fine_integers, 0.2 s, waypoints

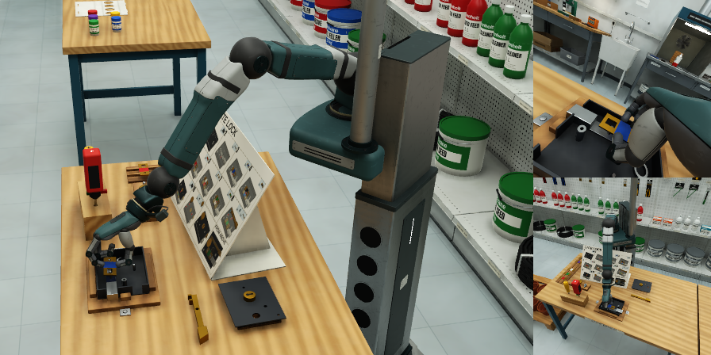R 298 684 38, -16 33 -93, 67 72 14, 14, tips 17 26 107, 17 65 109, 6 44 68. Base. Camera -789 1655 1080, 49 -73 -48, -82 -57 3
29826,68375,3782,-10073,-26576,-3702,1353,1741,2614,10701,1731,6526,10854,642,4407,6792,0,0,0

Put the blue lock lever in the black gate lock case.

29840,68288,3222,-10082,-26580,-3698,1004,1725,2741,10592,1817,6143,10679,644,4407,6803,-4,0,1
